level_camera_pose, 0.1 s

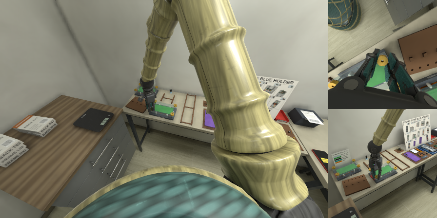R -102 594 584, 0 100 0, -44 0 90, 25. Base. Head -19 46. Camera 663, 0 72 69, 100 0 0
R474648396500600500456500590025 B500500500 E500500

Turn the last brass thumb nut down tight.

R474649396500600500457500590040 E501500
